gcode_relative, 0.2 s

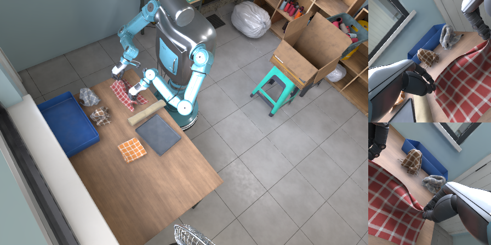R 462 -108 78, 8 0 -100, 100 -4 8, 0, tips 12 34 125, 18 48 124, 4 50 125. L 457 81 84, 8 0 -100, -100 4 -8, 0, tips 16 -47 123, 20 -60 124, 4 -43 121. Base. Camera 932 908 1505, -39 -31 -87, -78 61 13

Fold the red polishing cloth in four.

T1 G91 G1 X-2.0 Y-1.5 Z14.4 A-0.1 B-1.1 C0.0 S0.0
T2 G91 G1 X1.7 Y0.0 Z12.3 A-0.1 B-1.1 C0.0 S0.0
